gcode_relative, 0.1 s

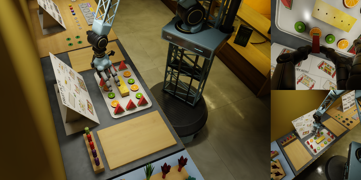R 590 -248 126, 0 0 -100, 17 99 0, 18, tips 0 -22 176, 30 108 169, 0 19 179, -30 108 169. Base. Camera 1249 510 1129, -52 -41 -75, -61 79 0

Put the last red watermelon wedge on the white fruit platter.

G91 G1 X-16.5 Y-20.1 Z1.1 A0.0 B0.1 C-3.9 S2.9
